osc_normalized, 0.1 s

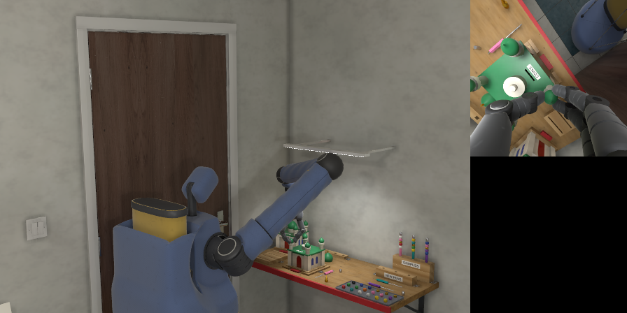R 699 -33 153, 0 1 -100, -73 68 1, 11, tips 0 -17 175, 15 15 176, -15 18 177. Base. Camera -1581 -1869 1049, 71 69 -16, 70 -72 -1

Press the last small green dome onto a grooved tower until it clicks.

[0.002, 0.000, 0.021, 0.000, 0.000, 0.000, 1.00, 0.000, 0.000, 0.000, 0.000, 0.000, 0.000, 0.000, 0.000, 0.000, 0.000, 0.000, 0.000]
